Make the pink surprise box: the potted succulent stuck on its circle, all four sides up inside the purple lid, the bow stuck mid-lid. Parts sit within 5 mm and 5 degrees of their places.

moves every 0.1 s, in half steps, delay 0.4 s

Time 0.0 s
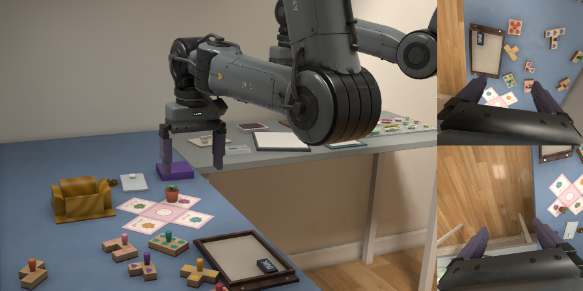C517 R548569580500600500407500463094e608530515 L490586486500600500407500463094e537535409

hold
B504501497
B513504488
B526509477
B539513467
B549515459
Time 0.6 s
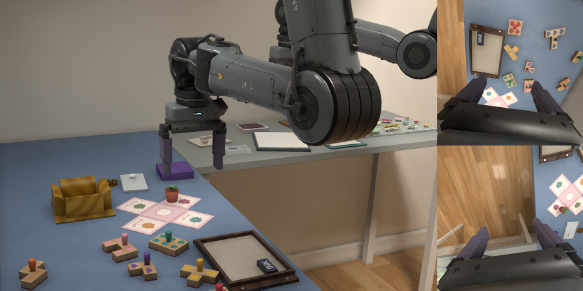C517 R548569580500600500407500464094e608530515 L490586486500600500407500464094e537535409

B556516454
B559517451
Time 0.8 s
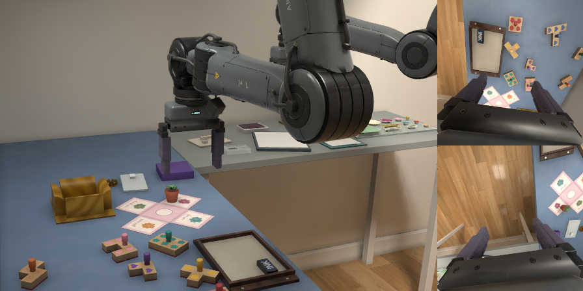C517 R549569583500600500406500466094e608530516 L489586491500600500406500466094e535535411

B558517451
B553516454
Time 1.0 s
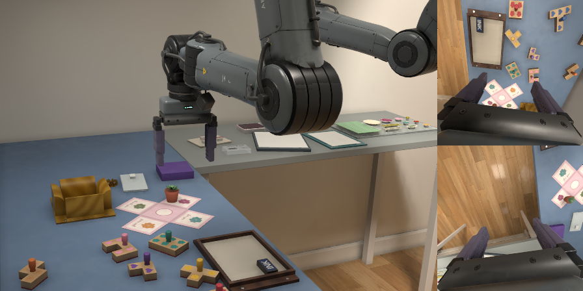C517 R550569593500600500404500471094e605530521 L485586504500600500404500471094e527535420

B546514460
B537511468
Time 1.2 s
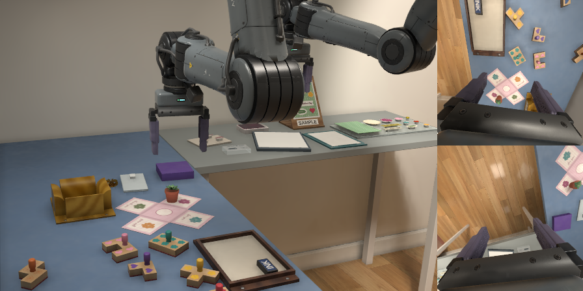C517 R552569605500600500402500478094e603530529 L481586521500600500402500478094e518535434

B525508478
B512504490
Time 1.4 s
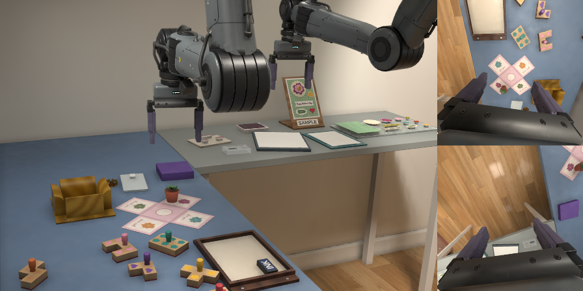C517 R556569618500600500401500485094e600530538 L478585539500600500401500485094e508535449

hold
hold
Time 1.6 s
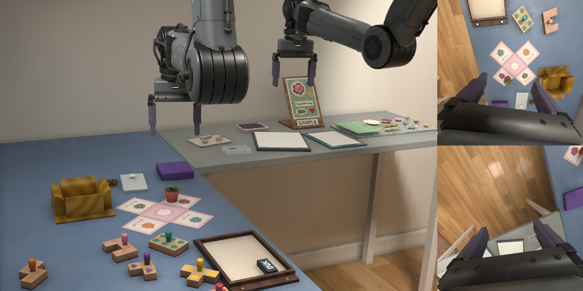C517 R559569627500600500400500491094e598530546 L477585553500600500400500491094e501535463

hold
hold
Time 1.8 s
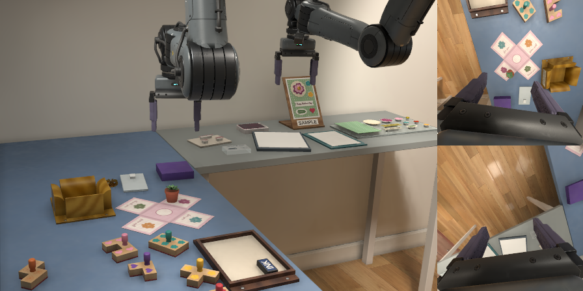C517 R561569632500600500400500494094e598530550 L477585560500600500400500494094e497535471

hold
hold
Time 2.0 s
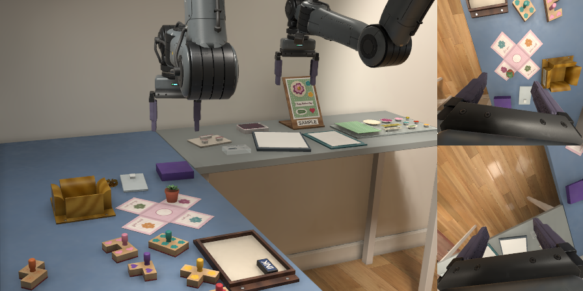C517 R561569631500600500400500494094e598530551 L477586560500600500400500494094e497535472

R500506500e500506500 L500506500e500506500
R500520500e500522500 L500522500e500522500
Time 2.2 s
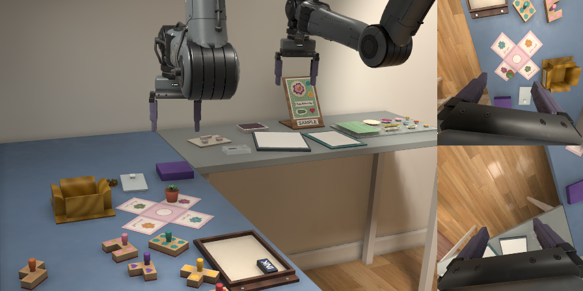C517 R561569631500600500400500494094e598530550 L477586560500600500400500494094e497535471

R500538500e500536500 L500538500e500536500
R500548500e499542498 L500546500e500542500
R500550500e499542498 L500548500e500542500
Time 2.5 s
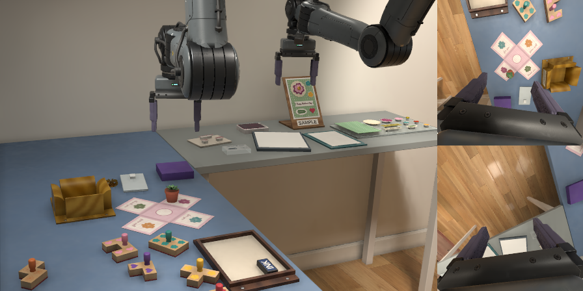C517 R561569631500600500400500494094e598530550 L477586560500600500400500494094e497535471

R500546500e502542499 L500546500e500540500
R500534500e501540502 L500534500e500540500
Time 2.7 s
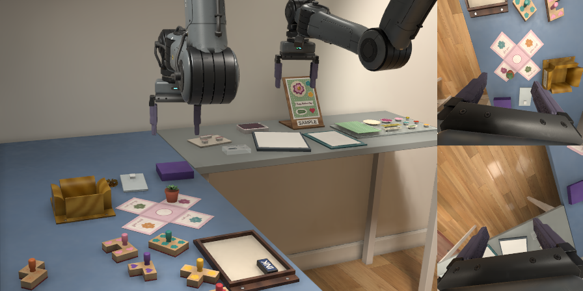C517 R561572631500600500400500494094e598532550 L477589560500600500400500494094e497537472

R500518500e499530503 L500518500e500532500
hold
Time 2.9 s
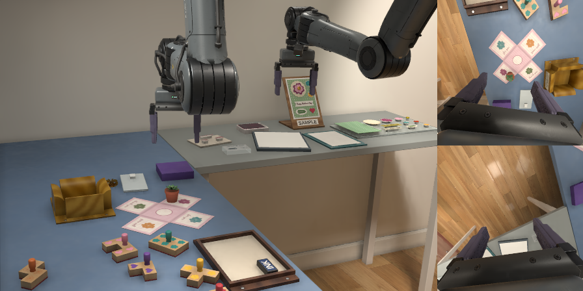C517 R561578631500600500400500494094e598537550 L477594560500600500400500494094e497541472

hold
hold
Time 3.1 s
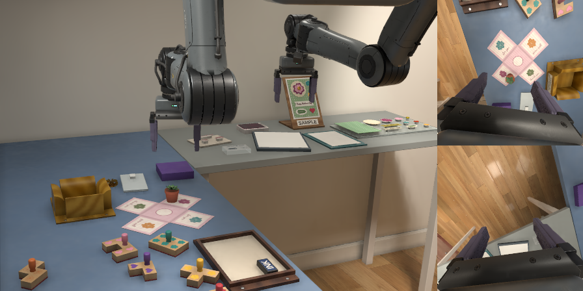C517 R561583631500600500400500494094e598542550 L477599560500600500400500494094e497546472

hold
R500500500 L496520514500508500462
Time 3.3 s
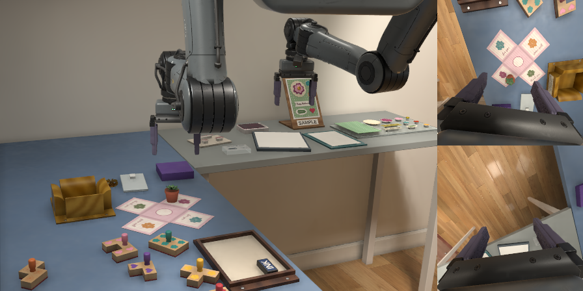C517 R561584631500600500400500494094e598545550 L477601560500600500400500494094e497550472

L492540530500514500500
L490558546
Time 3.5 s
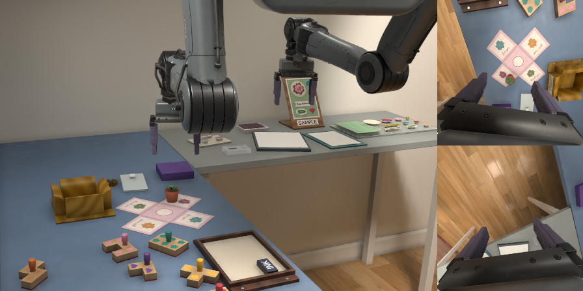C517 R561584631500600500400500494094e598545550 L477600560500600500400500494094e497550472

L488570551500500500500
L489570548500492500500
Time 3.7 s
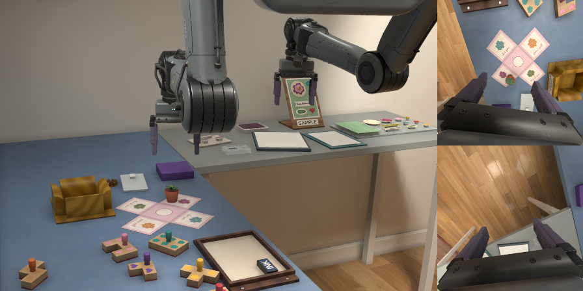C517 R561584631500600500400500494094e598545550 L477601560500600500400500495094e497550472

L491564540500488500500
L495550526
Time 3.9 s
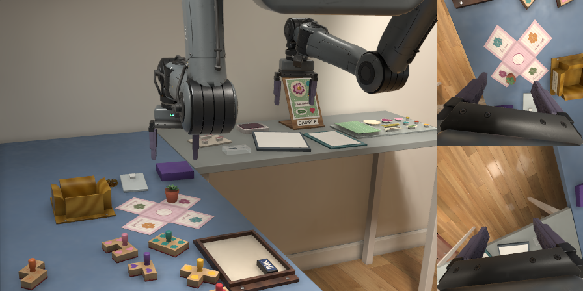C517 R561584631500600500400500494094e598545550 L476606564500600500400500500094e497551475

L496532514
L499516505
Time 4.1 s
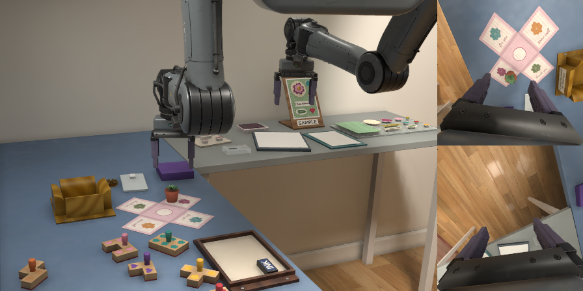C517 R561584631500600500400500494094e598545550 L475613568500600500400500500080e496553481

L499506503
hold
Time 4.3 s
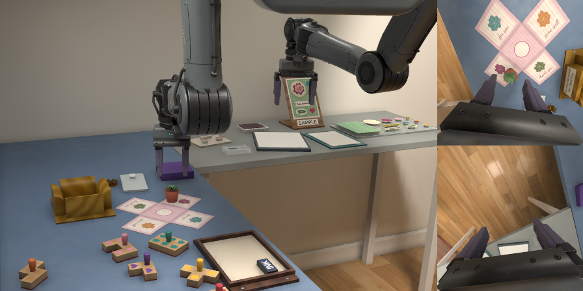C517 R561584631500600500400500494094e598545550 L473621574500600499400500494056e495554486

hold
hold
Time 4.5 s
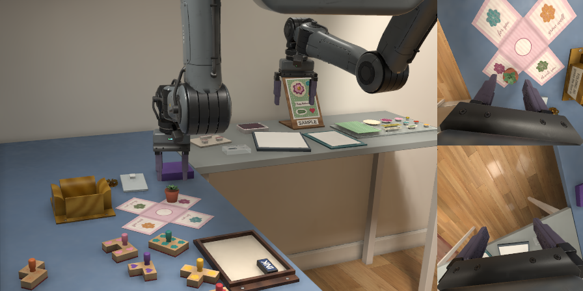C517 R561584631500600500400500494094e598545550 L473624575500600499400500494056e495555488

hold
hold
